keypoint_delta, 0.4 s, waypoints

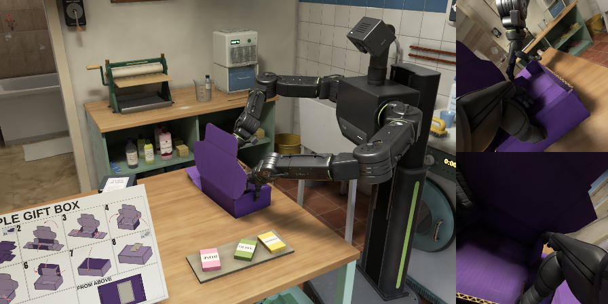R -23 699 1372, 0 99 -14, -94 -5 -34, 81, tips 13 -31 89, 18 110 90, 4 111 91, -10 111 88, -26 105 70. L 58 703 1213, -12 98 13, 56 17 -81, 49, tips 13 -8 105, 17 -69 106, 4 -70 105, -10 -67 102, -23 -69 92. Base. Camera 765, -1 41 91, 100 3 0

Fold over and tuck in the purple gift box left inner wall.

R498505500503498500503501500t500501501i499500501m500495502r500500500l500501500 L488517510513492491539515453t501481498i500509499m500506499r500504500l500504500 B500500500
